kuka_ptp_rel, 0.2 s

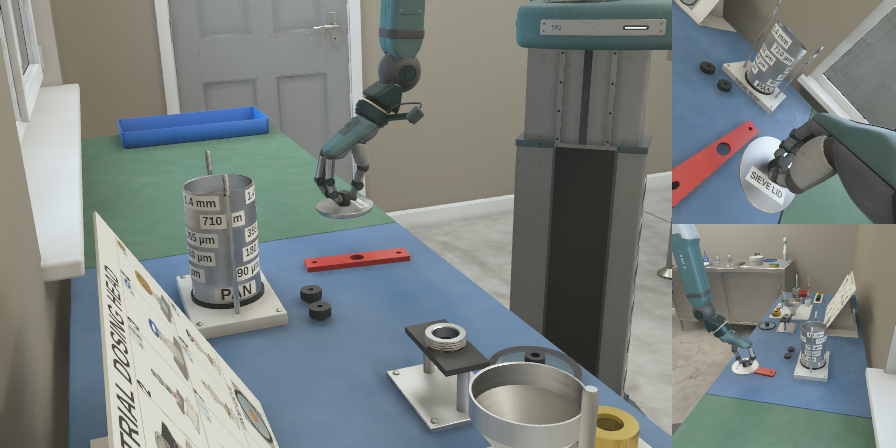R joints 45 58 118 -33 0, 410 -334 101, 0 0 -100, 70 -71 0, 14, tips 15 33 124, 21 62 125, 4 62 124. Torso joints 830. Base. Camera 1553 210 494, -85 -42 -33, -43 90 -4

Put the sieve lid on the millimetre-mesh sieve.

PTP_REL {A1 -2.14, A2 -3.41, A3 -3.54, A4 7.27, A5 0.22}
GRIP(0.0)
SET_thumb({thumb_x 0.1, thumb_y 1.2, thumb_z -0.6})
SET_index({index_x -0.3, index_y -2.1, index_z -0.9})
SET_middle({middle_x -0.1, middle_y -1.6, middle_z -0.5})
